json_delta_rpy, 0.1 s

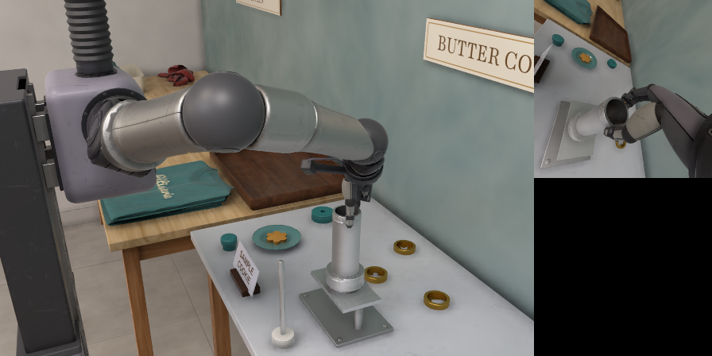R 437 -204 1021, -6 3 -100, 56 83 0, 43, tips 12 12 105, 20 69 105, 5 65 105, -8 36 47. Base. Camera -6 -982 1488, 31 86 -40, 93 -36 -3

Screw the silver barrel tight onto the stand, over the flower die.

{"arm": {"position": {"x": 0.0, "y": 0.1, "z": 0.7}, "rotation": {"roll": 0.0, "pitch": -0.1, "yaw": -1.4}, "grip": 0.56, "thumb": {"thumb_x": -0.5, "thumb_y": -1.8, "thumb_z": 0.2}, "index": {"index_x": -0.6, "index_y": 0.9, "index_z": 0.0}, "middle": {"middle_x": 0.2, "middle_y": 1.2, "middle_z": 0.2}}}
